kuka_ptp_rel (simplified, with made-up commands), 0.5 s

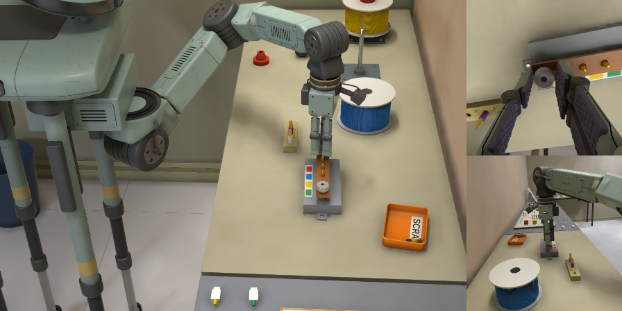R joints -58 116 69 105 58 101 -43, 644 -22 802, 0 0 -100, -22 -98 0, 29. Torso joints 370. Base. Camera 579 -1369 1719, -8 81 -58, 100 7 -4

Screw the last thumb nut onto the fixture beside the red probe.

PTP_REL {A1 0.52, A2 -0.74, A3 -0.47, A4 0.02, A5 0.82, A6 0.88, A7 -60.25}
